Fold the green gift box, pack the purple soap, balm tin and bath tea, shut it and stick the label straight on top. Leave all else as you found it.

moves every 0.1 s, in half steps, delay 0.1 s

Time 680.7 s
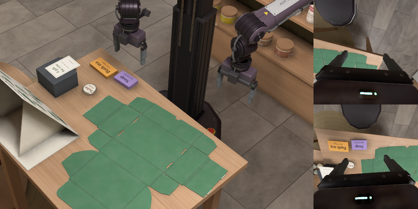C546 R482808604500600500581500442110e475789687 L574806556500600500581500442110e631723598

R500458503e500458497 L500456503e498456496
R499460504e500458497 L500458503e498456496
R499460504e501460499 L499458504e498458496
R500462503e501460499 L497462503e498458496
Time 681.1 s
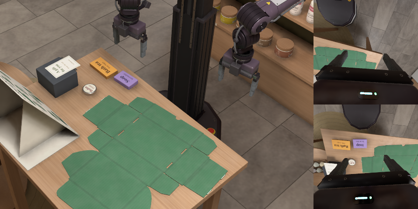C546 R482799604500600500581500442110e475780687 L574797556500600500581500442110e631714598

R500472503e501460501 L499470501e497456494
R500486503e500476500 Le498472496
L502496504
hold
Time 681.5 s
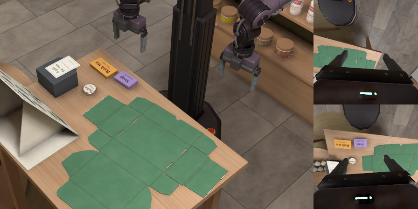C546 R482794604500600500581500442110e475772688 L574792556500600500581500442110e631706597

hold
hold
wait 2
L499498504
L497502506500498500500
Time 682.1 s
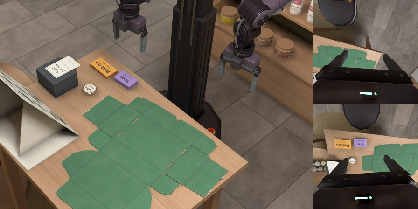C546 R482794604500600500581500442110e475773688 L574792556500600500581500442110e631706598

L499504507501496501500
L497506509501494501500e500512503
L496510510501492501500
L495512511502492504500
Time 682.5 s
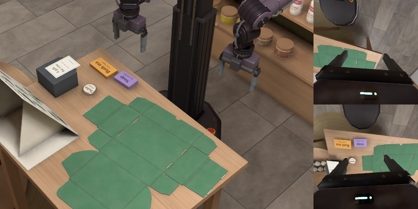C546 R482794604500600500581500442110e475773688 L573794557499600501583501445110e631707598

L492514517503492503500e502514504
L488516519504492504500e500518503
L485518519503490506500e497520503
L481520520504490504500e497524503
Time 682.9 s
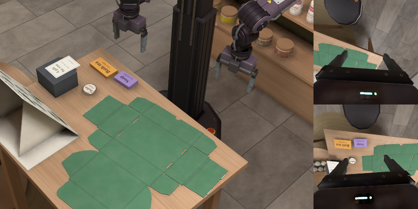C546 R482794604500600500581500442110e475773688 L572798560496600504587505450110e631711599

L475520523506490506500e494526500
L469522523506490508500e493524499
L464526526506490508500e490530499
L457524528506492508500e487532496
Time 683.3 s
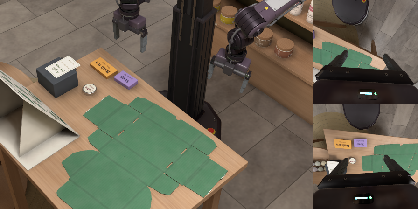C546 R482794604500600500581500442110e475773688 L566803564491599508590511458110e630716600

L451522531507494507500e484536493
L447522532507494507500e480534489
L440522534506496508500e477532486
L437518534506498508500e474532484
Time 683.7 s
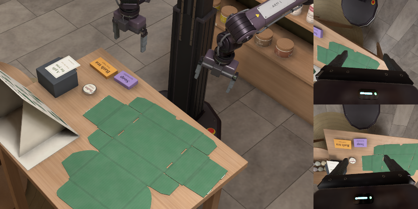C546 R482794604500600500581500442110e475773688 L554809570485598512591518463110e627724598

L433514536507498507500e470532480
L432512534507500507500e466530478
L432512534506502506500e463528475
L433508536504504504500e461522471
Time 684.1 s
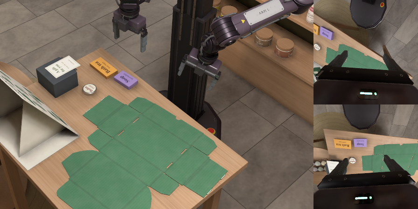C546 R482794604500600500581500442110e475772688 L539812577480596517590525464110e620731594

L434504534502506504500e460518470
L439502533500508503500e458514468
L443502531501508501500e457508467
L450500527500508500500e455502466
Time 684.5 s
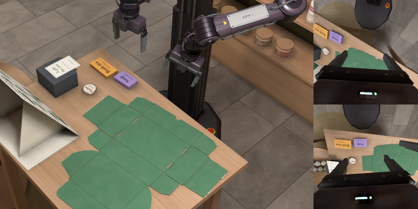C546 R482794604500600500581500442110e475773688 L525814584479596520588527460110e611735588

L458500524497508497500e457500467
L464500521494508497500e457496467
L468500516494510497500e458490468
L473498513494510497500e458484468
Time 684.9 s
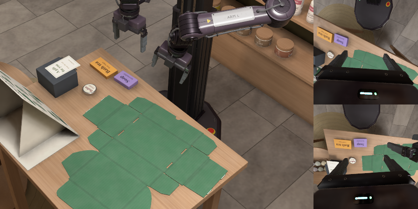C546 R482794604500600500581500442110e475773688 L516814589482597519585525454110e602735580

L482498508491508495500e461484471
L486500503491506495500e464484474
L489500500491506495500e467482477
L494500497491506495500e468478478
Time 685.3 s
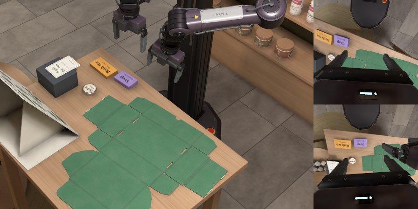C546 R482794604500600500581500442110e475773688 L512815590487598514583519448110e593731574

L497500494491506495500e471480481
L498498493491504495500e474482484
L500498494493504496500e477482486
L501498493493504496500
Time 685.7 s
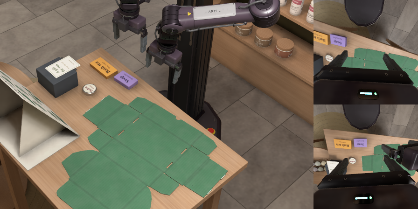C546 R482794604500600500581500442110e475773688 L512815588491599508582512444110e588727570

L503498494494502494500e486490492
L503498497e486488492
L500500500499500499500e491492495
L500500500497500500500
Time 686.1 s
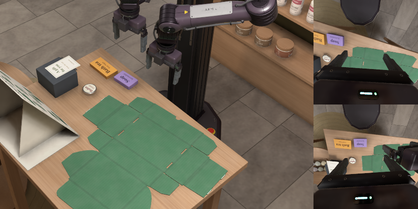C546 R482794604500600500581500442110e475773688 L512815586494600505581508442110e584724568

hold
hold
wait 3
L499498504
L499496507
